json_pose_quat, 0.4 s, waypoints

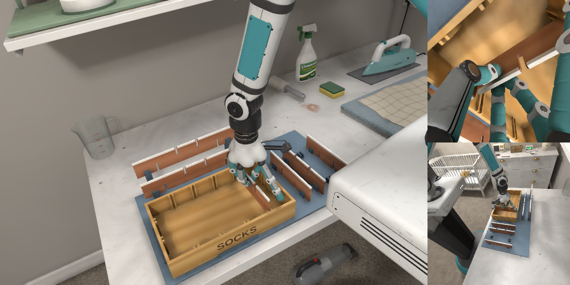R 452 162 109, 0 1 -100, 11 99 1, 2, tips 0 -8 146, 100 -33 140, 5 7 147, -6 7 146, -100 -33 140. Camera -40 501 712, 71 -36 -61, -53 -84 -13
{"arm": {"position": [0.452, 0.162, 0.109], "rotation": [0.002, 0.058, 0.998, 0.003], "gripper": 0.002, "thumb": [0.000, -0.008, 0.146], "index": [0.100, -0.033, 0.140], "middle": [0.005, 0.007, 0.147], "ring": [-0.006, 0.007, 0.146], "little": [-0.100, -0.033, 0.140]}}

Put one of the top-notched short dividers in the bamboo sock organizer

{"arm": {"position": [0.452, 0.163, 0.100], "rotation": [0.004, 0.058, 0.998, -0.010], "gripper": 0.000, "thumb": [0.000, -0.004, 0.144], "index": [0.100, -0.032, 0.140], "middle": [0.001, 0.002, 0.143], "ring": [-0.003, 0.005, 0.144], "little": [-0.100, -0.032, 0.140]}}
